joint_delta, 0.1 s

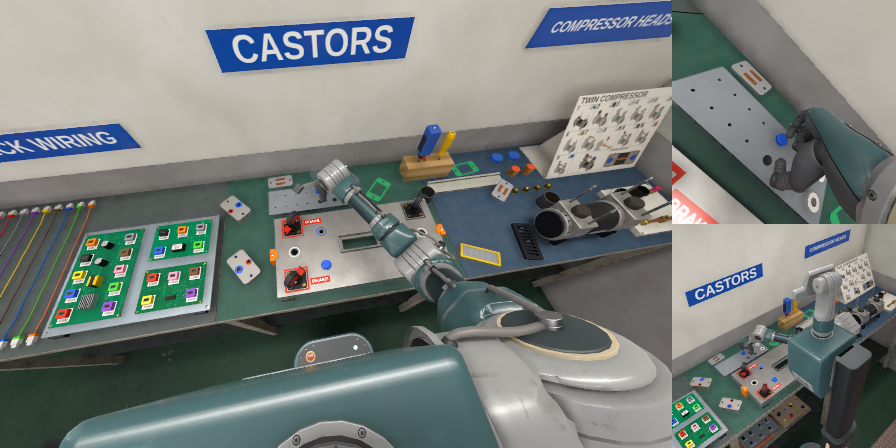R joints 32 14 -37 75 16 -58 21, 643 -37 51, 1 1 -100, 98 21 1, 21, tips 17 22 106, 17 72 108, 7 43 74, -10 40 66, -21 39 59. Torso joints 793. Base. Head -10 60. Camera 129 -4 717, 49 -9 -87, -17 -98 1

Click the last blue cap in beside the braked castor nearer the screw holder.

R534462502379482565502501t500500500i500500500m500500500r499500500l500500500 E501500
